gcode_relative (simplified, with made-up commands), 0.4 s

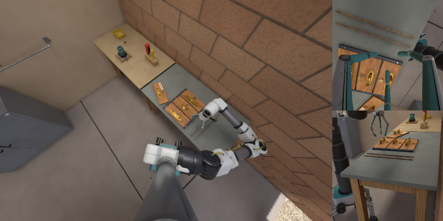R 357 -224 153, 0 1 -100, -68 74 1, 70, tips 0 -42 197, 36 21 197, -36 21 197. Base. Camera 32 3 1124, 35 8 -93, 21 -98 0

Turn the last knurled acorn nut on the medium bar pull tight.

G91 G1 X-11.3 Y-60.9 Z22.0 A-0.2 B-0.3 C0.0 S70.0
